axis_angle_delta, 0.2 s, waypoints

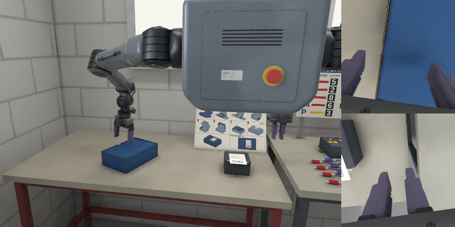R 441 -221 202, 1 0 -100, 6 -100 0, 23. L 508 549 124, 6 12 -99, -42 -90 -14, 90. Base. Camera -716 84 599, 95 16 -26, 17 -99 0

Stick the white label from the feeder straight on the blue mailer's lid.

right position: 0.0 0.0 0.0
left position: -0.7 -2.1 2.6; rotation: -0.36 0.85 0.39 0.1
base: 0.0 0.0 0.0
